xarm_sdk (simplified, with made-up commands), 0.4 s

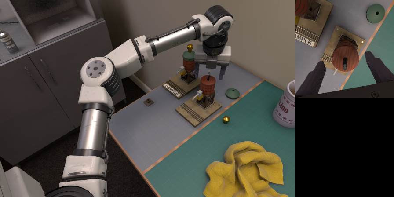R 829 178 170, 7 5 -100, 61 -79 0, 75. Base. Camera 335 -157 699, 36 57 -74, 77 -63 -10
arm.set_servo_cartesian([828.8, 178.4, 169.8, 179.9, -4.9, 37.8])
arm.set_gripper_position(577)
base.move(0.0, 0.0, 0.0)

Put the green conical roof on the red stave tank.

arm.set_servo_cartesian([828.8, 178.0, 217.7, 179.9, -4.8, 37.8])
base.move(-0.1, 0.0, 0.0)
